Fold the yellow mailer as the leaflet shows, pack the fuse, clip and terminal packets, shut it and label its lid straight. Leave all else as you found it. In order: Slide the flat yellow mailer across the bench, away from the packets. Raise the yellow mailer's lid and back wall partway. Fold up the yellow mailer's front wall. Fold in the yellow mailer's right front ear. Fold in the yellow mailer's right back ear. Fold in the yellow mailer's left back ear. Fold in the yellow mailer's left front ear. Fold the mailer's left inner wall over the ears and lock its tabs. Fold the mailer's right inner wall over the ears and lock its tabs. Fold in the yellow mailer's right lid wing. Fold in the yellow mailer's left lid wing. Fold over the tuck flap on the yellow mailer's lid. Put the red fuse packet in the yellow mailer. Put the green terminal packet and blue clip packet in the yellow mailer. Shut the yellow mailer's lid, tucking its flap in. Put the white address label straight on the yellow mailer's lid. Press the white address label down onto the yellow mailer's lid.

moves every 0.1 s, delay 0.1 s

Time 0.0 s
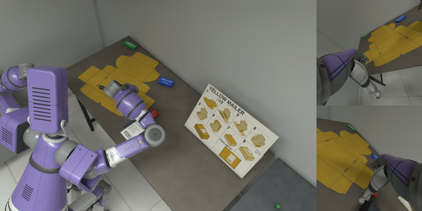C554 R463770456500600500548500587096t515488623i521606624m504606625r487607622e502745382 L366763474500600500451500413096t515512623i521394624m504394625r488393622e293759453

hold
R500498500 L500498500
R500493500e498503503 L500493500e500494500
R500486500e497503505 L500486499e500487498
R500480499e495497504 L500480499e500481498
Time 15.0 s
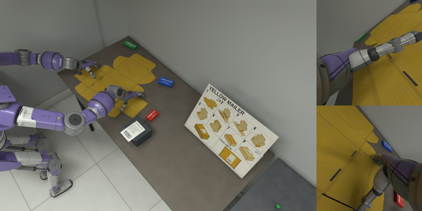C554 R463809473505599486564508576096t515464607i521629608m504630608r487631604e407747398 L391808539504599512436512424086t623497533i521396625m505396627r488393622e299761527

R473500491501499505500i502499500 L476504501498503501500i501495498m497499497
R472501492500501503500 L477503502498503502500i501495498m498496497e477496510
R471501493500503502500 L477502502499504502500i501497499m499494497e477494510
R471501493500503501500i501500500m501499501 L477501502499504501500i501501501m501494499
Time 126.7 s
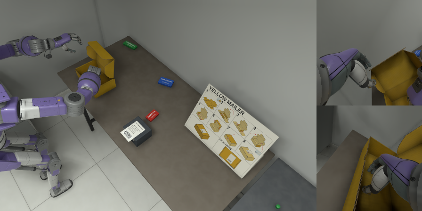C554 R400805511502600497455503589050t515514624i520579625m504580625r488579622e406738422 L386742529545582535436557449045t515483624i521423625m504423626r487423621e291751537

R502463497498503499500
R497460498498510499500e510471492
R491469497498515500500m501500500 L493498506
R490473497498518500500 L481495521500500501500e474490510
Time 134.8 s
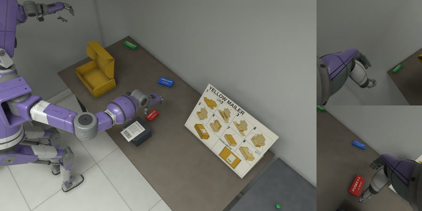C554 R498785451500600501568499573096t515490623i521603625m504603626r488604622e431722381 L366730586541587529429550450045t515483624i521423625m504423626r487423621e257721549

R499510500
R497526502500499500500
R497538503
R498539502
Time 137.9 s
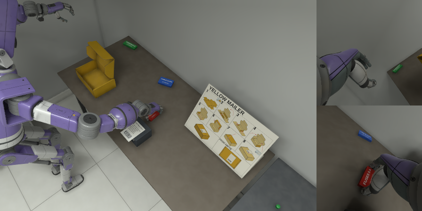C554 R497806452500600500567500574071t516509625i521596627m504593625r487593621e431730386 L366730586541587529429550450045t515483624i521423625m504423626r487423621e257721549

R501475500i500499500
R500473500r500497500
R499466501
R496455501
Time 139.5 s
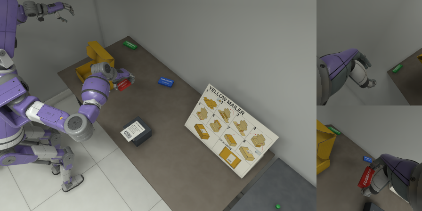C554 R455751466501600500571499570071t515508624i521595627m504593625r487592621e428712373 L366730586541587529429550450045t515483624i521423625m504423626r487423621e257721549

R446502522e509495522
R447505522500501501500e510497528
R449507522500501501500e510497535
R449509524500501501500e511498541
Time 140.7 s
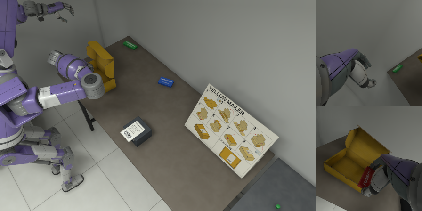C554 R393766498500600500575500566071t515508624i521595627m504593625r487592621e433713429 L366730586540587529429550450045t515483624i521423625m504423626r487423621e257721549

R473526539e476517546
R482529542500501500500e476518539
R496527544501502500500e480516528
R512524542t497510500r501497500e487513516
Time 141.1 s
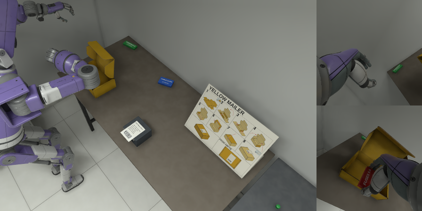C554 R383777515500600499577501564071t515508624i521595627m504593625r487592621e423720449 L366730586541587529429550450045t515483624i521423625m504423626r487423621e257721549

R519516532e494507507
R514508517
R506503507
Rt500510499
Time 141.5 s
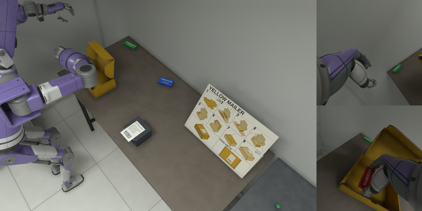C554 R388783526500600500577500564071t513508625i521595627m504593625r488593621e419724454 L366730586541587529429550450045t515483624i521423625m504423626r487423621e257721549

R501500500
hold
R501499500500501500500
hold
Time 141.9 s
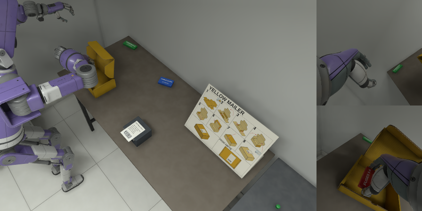C554 R388784526500600500577500564071t514508624i521595627m504593625r488593621e419724454 L366730586541587529429550450045t515483624i521423625m504423626r487423621e257721549

R500500500
R505504504
R515510512
R518519515500501500500
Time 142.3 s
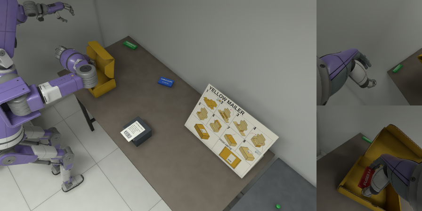C554 R390784528500600500578500563071t514508624i521595627m504593625r488592621e419724454 L366730586541587529429550450045t515483624i521423625m504423626r487423621e257721549

R512529511t501510500m500494500r500497500
R505535505e494516502
R502536501
R501531500
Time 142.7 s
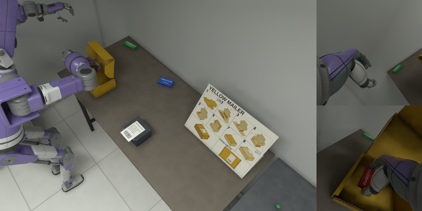C554 R395797532500600500578500562071t515508624i521595627m504593626r488592621e417730455 L366730586541587529429550450045t515483624i521423625m504423626r487423621e257721549

R500521500
R500512500
R500506500
R500502500
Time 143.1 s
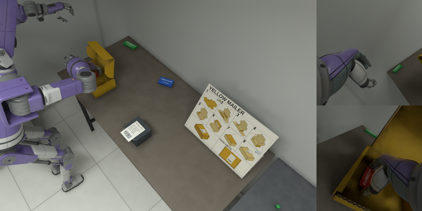C554 R395805532500600500578500562071t515508624i521595627m504593626r488592621e415736455 L366730586541587529429550450045t515483624i521423625m504423626r487423621e257721549

hold
Rt498510500m501493500
hold
hold
Rt499505500m500497500r500499500
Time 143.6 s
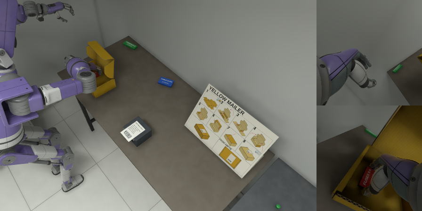C554 R395805532500600500578500562071t515508624i521595627m504593626r488592621e415736455 L366730586541587529429550450045t515483624i521423625m504423626r487423621e257721549

Rt501500500m499500500r500499500
Rt501499500i500501500m500501500r500501500
Rt500499500i500502500m500502500r500502500
Rt500498500i500503500m500503500r500503500
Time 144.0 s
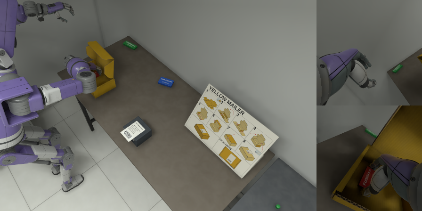C554 R395805532500600500578500562074t516506624i521596627m504594626r487593621e415736455 L366730586541587529429550450045t515483624i521423625m504423626r487423621e257721549

Rt500497500i500503499m500503500r500503500
Rt500490500i500506498m500505500r500506500
Rt500490500i500508497m500503500
Ri500510497
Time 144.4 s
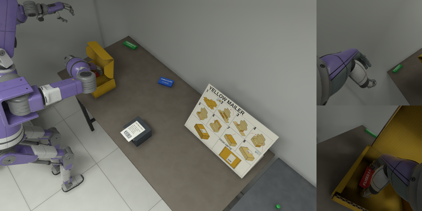C554 R395805532500600500578500562080t515502625i521597627m504597626r487597621e415736455 L366730586541587529429550450045t515483624i521423625m504423626r487423621e257721549

Rt500497500i500506498
Ri500503499
Ri500499501
R500493500i500497501
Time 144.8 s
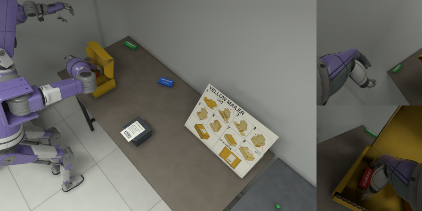C554 R395805532500600500578500562092t515494625i521605624m504599626r487600621e415736455 L366730586541587529429550450045t515483624i521423625m504423626r487423621e257721549

R500480500i500496501
R500469500i500496501e506481501
R499464499i500500499e506477501
R495463496e506479500
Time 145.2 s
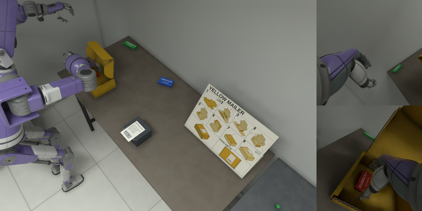C554 R395796532500600500578500562088t515494625i520597627m504599626r487600621e417732455 L366730586541587529429550450045t515483624i521423625m504423626r487423621e257721549

R489462492e505481499
R481466485i501503499e503483500
R473470478e501486501
R479474471500500499500e505488496
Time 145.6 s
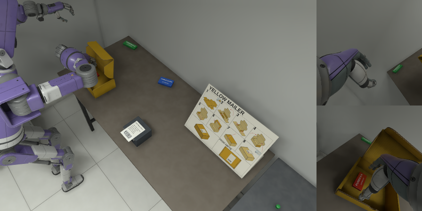C554 R389781527500600501578500562088t515494625i521596627m504599626r487600621e419723454 L366730586541587529429550450045t515483624i521423625m504423626r487423621e257721549

R498473466502499497500i500504498e514485483
R515471463503499496500e521483470
R524471463504499495500e523481463
R528472465504498495500e522482458
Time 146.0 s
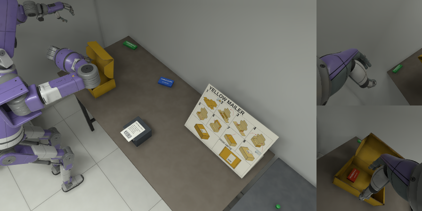C554 R389769513505600505577493563087t515494625i521595627m504599626r487600621e424717448 L366730586541586529429550450045t515483624i521423625m504423626r487423621e257721549

R531475467503498495500e520484454
R534475468504499495500e518485448
R536478469504499496500e514489444
R538480471504499496500e510491441
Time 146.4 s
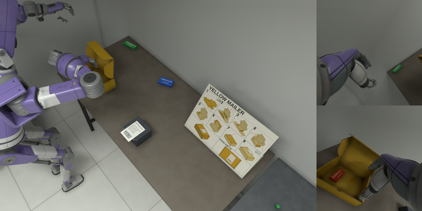C554 R403758499512599512575484564087t515494625i521595627m504599626r487600621e433710428 L366730586541586529429550450045t515483624i521423625m504423626r487423621e257721549

R541481473503499495500e507493438
R542481474504499495500e500495439
R543482475504499495500
R543483476504499495500
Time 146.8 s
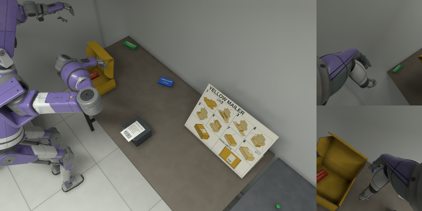C554 R420750488518597518573475564087t515494625i521595627m504599626r487600621e435707403 L366730586541586529429550450045t515483624i521423625m504423626r487423621e257721549

R543485477504499495500
R545484476505499495500
R545485477504498495500
R544485478504498495500
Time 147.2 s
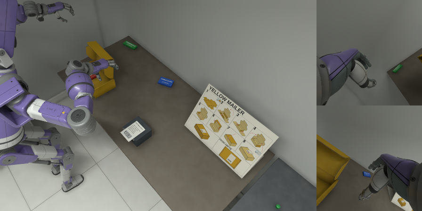C554 R439743478524594524569466564087t515494625i521595627m504599626r487600621e430709379 L366730586541587529429550450045t515483624i521423625m504423626r487423621e257721549

R544485477505499495500
R544485477505499495500
R544484476504499495500
R542483476504499495500
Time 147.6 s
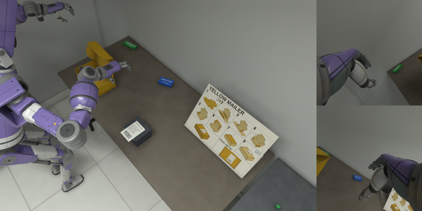C554 R458736468530590530565457563087t515494625i521595627m504599626r487600621e423711364 L366730586541587529429550450045t515483624i521423625m504423626r487423621e257721549

R539483476504499495500
R530486480504499496500
R517493489
R507497496
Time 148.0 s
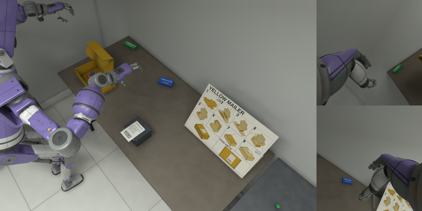C554 R472730460535587535561450562087t515494625i521595627m504599626r487600621e417712357 L366730585541587529429550450045t515483624i521423625m504423626r487423621e257721549

hold
hold
hold
B504500500
B515500500
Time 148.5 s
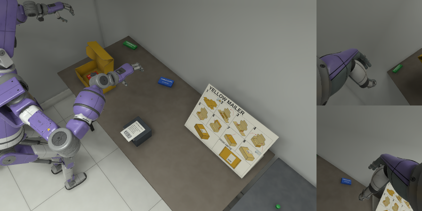C554 R473729459535587536561450561087t515494625i521595627m504599626r487600621e417712357 L366730586541587529429550450045t515483624i521423625m504423626r487423621e257721549

B530500501
B545499501
B554499501
B557499501
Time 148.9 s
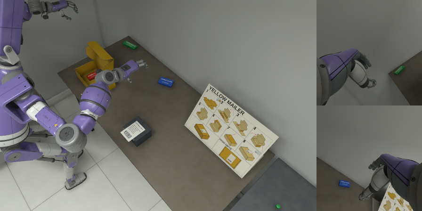C554 R481729466535586536561450562087t515494625i521595627m504599626r487600621e426712364 L374729592541586530430550450045t515483624i521423625m504423626r487423621e265720556

B553500501
B544500500
B531500500
B514499500
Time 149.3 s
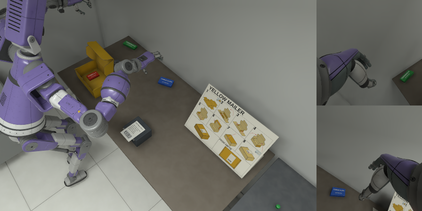C554 R499730482535587535561450562087t515494625i521595627m504599626r487600621e443712379 L392730608540587529430550450045t515483624i521423625m504423626r487423621e283721570

hold
hold
hold
hold
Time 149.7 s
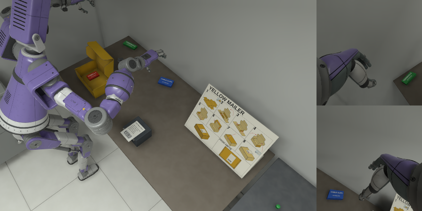C554 R502729483535587536561450562087t515494625i521595627m504599626r487600621e446712381 L394729609541586530430550450045t515483624i521423625m504423626r487423621e285721572

hold
hold
hold
L515518501495498502500t500504500i500496500m500496500r500496500
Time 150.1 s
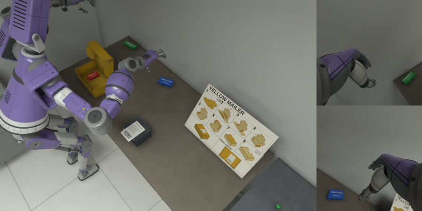C554 R502729483535587536561450562087t515494625i521595627m504599626r487600621e446712381 L394730609540587530430550450045t515483624i521423625m504423626r487423621e285721572

L531536503490495504500t500509500i500490500m500491500r500490500
L540546503488494505500t500509500i500491500r500491500
L538544503488494504500
L537544502488495504500
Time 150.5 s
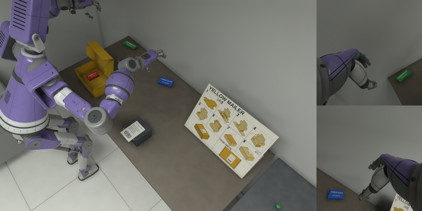C554 R502729484535587535561450562087t515494625i521595627m504599626r487600621e446712381 L404742610535591521431540440060t515490624i521415626m504416626r487415622e299732576

L536544502488495504500
L537544503488494505500
L537545503488494505500e545515497
L537545503489494504500
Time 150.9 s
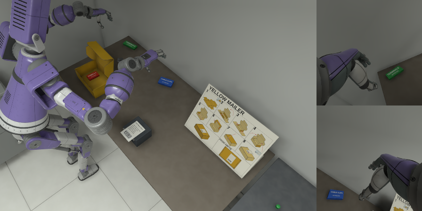C554 R502729483535587535561450562087t515494625i521595627m504599626r487600621e446712381 L419761610528596506434524429063t515493624i521414625m504414626r487413621e319743577

L536543503489494504500
L535541503489495504500
L532538503490495503500
L521526502494496502500
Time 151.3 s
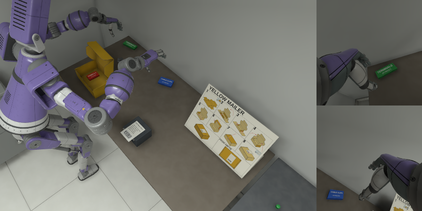C554 R502729483535587535561450562087t515494625i521595627m504599626r487600621e446712381 L435779611521597491438506421064t515493624i521414625m504414626r487413621e338748573

L509512501498498501500
L502503501
hold
hold
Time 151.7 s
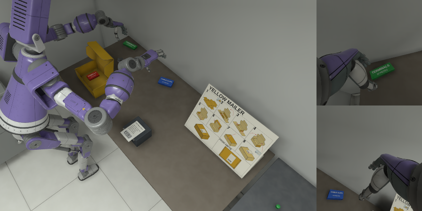C554 R502729483535587536561450562087t515494625i521595627m504599626r487600621e446712381 L440787611519597486441500419064t515493624i521414625m504414626r487413621e346748571

L511510501
L523519502
L528524501
L525524501
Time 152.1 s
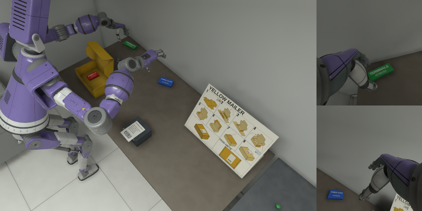C554 R502729483535587536561450562087t515494625i521595627m504599626r487600621e446712381 L445791611519597486441500419064t515493624i521414625m504414626r487413621e352748568

L516525499500499500500
L510525498
L505522497
L503516498
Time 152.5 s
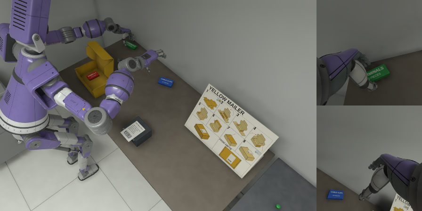C554 R502729483535587536561450562087t515494625i521595627m504599626r487600621e446712381 L452801611519597486442499419064t515493624i521414625m504414626r487413621e363748563

L502509499
L501503500
L500501500
Lm500499500
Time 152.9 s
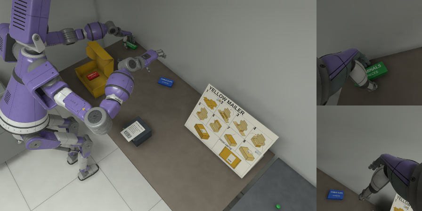C554 R502729483535587536561450562087t515494625i521595627m504599626r487600621e446712381 L453805610519597486442500419064t515493624i521414625m504414625r487413621e365749561

L500501500
hold
Rt500502500i500507498m500498500r500496500 Lt500496500i500502500m500503500r500503500
Rt500504500i500501498m500496500r500494500 Lt500494500i500505500m500505500r500505500
Rt500504500i500498498m500496500 Lt500494500r500505500
Rt499500500i500500499m500500499r500499500 Lt500495500i500505500m500505500r500505500
Rt500506501i500503500m500498500r500499500 Lt500496500i500505500m500505500r500505500
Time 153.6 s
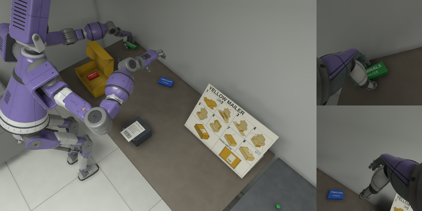C554 R502729483535587536561450562082t515498625i521595626m504596626r487595621e446712381 L453805611519597486442500419055t515488624i521418625m504418625r487417621e365749561

Rt500501500i500499500 Lt500496500i500505500m500505500r500505500
Rt500502500i500497500m500499500 Lt500496500i500505500m500505500r500505500
Rt500504500i500495500m500499500 Lt500496500i500505500m500505500r500505500
Rt500510501i500494501m500497500 Lt500496500i500505500m500505500r500505500
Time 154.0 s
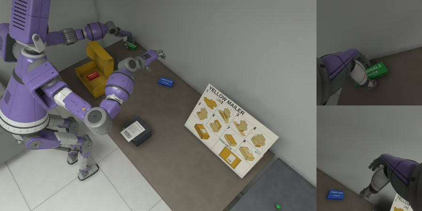C554 R502729483535587536561450562079t515500625i521594626m504594625r487594621e446712381 L453805611519597486442500419045t515483624i521423626m504423625r488422621e365749561

Ri500494500 Lt500497500i500505500m499505500r500505500
Rt500497499i500502499m500499500 Lt500497500i500506500m499505500r500505500
Rt500492499m500502500 Lt500501500i500501500m500505500r500505500
Rm500502500 Lt500497500i500502500m500500499r500506500
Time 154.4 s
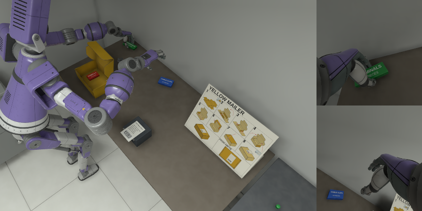C554 R502729483535587536561450562067t515508626i521589626m504592625r487594621e446712381 L453805610519597486442500419038t515481624i521428626m504428625r488428621e365749561

Lt500492499i500503499m500500499
Lt500487498i500506499m500500499r500501500
Lt500487498m500502500
Li500507499m500504500r500501500
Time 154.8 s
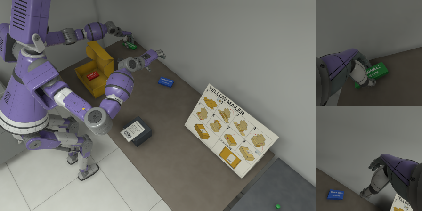C554 R502729483535587536561450562078t515500625i521594625m504594625r487594621e446712381 L453805610519597486442500419036t516480624i521429626m504429625r488430622e365749561

Lt500488498i499508498
R501503502499500500500 L500499500
R505517510495497501500 L500490500
R510534519490494502500 L500480500r500502499
R513542524488493502500 L501473500t500490498i500506499m500502499
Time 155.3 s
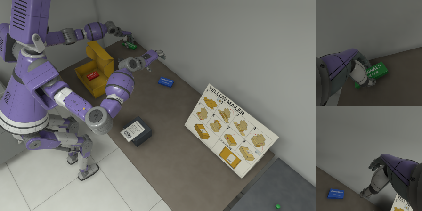C554 R502730484535587535561451563078t515500625i521594625m504594625r487594621e447712382 L453805610519597486442500419035t516480624i521430625m504430625r487430622e364749561

R513543524487493502500 L498471500t499491498i500505499
R512542524487493501500 L486467500503502498500t499490498i500506499r500501500e472499517
R512542524487493501500 L472464500507504497500t500488498i500507499e453503522
R511543525487493502500 L463463499509505497500
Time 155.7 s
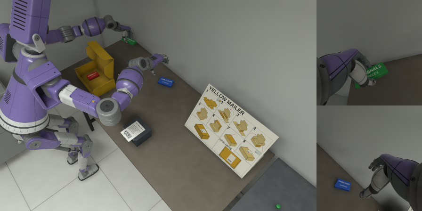C554 R508750494528594520554467578078t515500625i521594625m504594625r487594621e456714395 L452792610520597488441502419036t515480624i521430625m504430625r487430621e358747566

R512542524487493502500e514503539 L463462498509505497500
R513543523487493501500 L464462498509504497500m500503499
R513541523488494501500 L465462498508504497500
R511543524488494502500 L464462499508505497500
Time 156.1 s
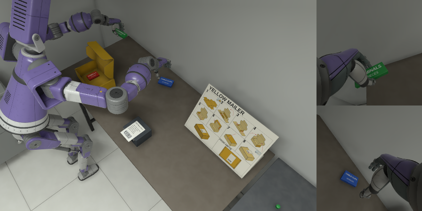C554 R513769504524597504546485588078t515500625i521594625m504594625r487594621e462716412 L436776610525597500437516424035t515480624i521430626m504429625r487430622e337748573

R511540523488493501500 L463461499509505497500
R507526515 L463462499509505496500
R503509505497499500500 L464461499509505496500
L463460498509505497500e457477502
